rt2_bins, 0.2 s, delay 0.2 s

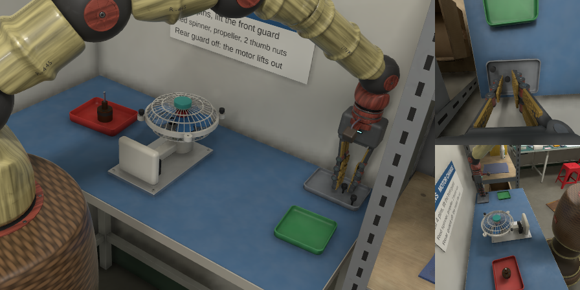R 761 -256 841, -1 2 -100, -19 98 2, 22. Base. Camera -216 -705 1565, 63 56 -54, 70 -71 9

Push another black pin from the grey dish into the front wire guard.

0 128 128 128 128 128 128 255 128 128 128
